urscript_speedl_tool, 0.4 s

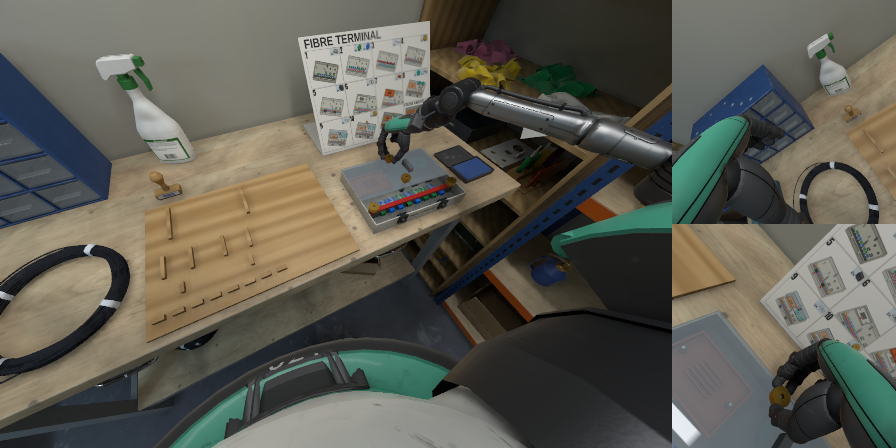R 158 401 511, -1 100 -1, -67 1 74, 16, tips 15 32 123, 24 63 125, 5 64 124, -10 40 60, -21 40 54. L -462 62 133, 1 100 0, 45 0 -89, 96, tips 15 12 123, 21 -106 124, 4 -106 125, -13 -107 122, -28 -104 102. Base. Head -18 52. Camera 1363, 1 82 57, 100 -2 0

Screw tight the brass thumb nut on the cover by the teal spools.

speedl(in_tool([0.001, 0.002, 0.003, 0.00, 0.00, 1.70]), a=5) # right
rq_move(252) # right
set_thumb([0.001, -0.006, 0.002]) # right
set_index([0.000, 0.000, 0.000]) # right
set_middle([0.000, 0.000, 0.000]) # right
set_ring([0.000, 0.002, -0.006]) # right
set_little([-0.002, 0.003, -0.006]) # right
speedl(in_tool([0.000, 0.000, 0.000, 0.00, 0.00, 0.00]), a=5) # left
rq_move(0) # left
set_thumb([0.000, 0.000, 0.000]) # left
set_index([0.000, 0.000, 0.000]) # left
set_middle([0.000, 0.000, 0.000]) # left
set_ring([0.000, 0.000, 0.000]) # left
set_little([0.000, 0.000, 0.000]) # left
set_base([0.000, 0.000, 0.000])
set_head([0.00, 0.00])
